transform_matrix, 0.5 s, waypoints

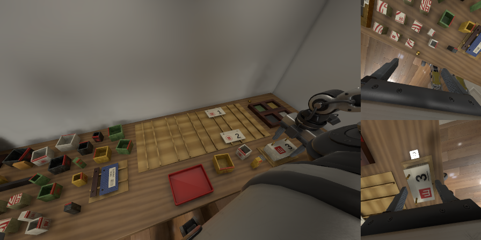R 144 -538 61, 0 0 -100, -98 22 0, 71. L 300 312 154, 0 0 -100, 0 -100 0, 110. Base. Head -31 45. Camera 110 -42 485, 60 -36 -71, -52 -86 0
right matrix: -0.220 -0.975 0.000 0.144 -0.975 0.220 -0.003 -0.538 0.003 0.000 -1.000 0.061; gripper: 0.071
left matrix: 1.000 0.001 0.000 0.300 0.001 -1.000 0.000 0.312 0.000 0.000 -1.000 0.154; gripper: 0.110
base: 0.000 0.000 0.000
head: -0.542 0.787

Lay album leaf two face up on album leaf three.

right matrix: -0.233 -0.972 0.002 0.201 -0.972 0.233 -0.004 -0.500 0.004 -0.003 -1.000 0.094
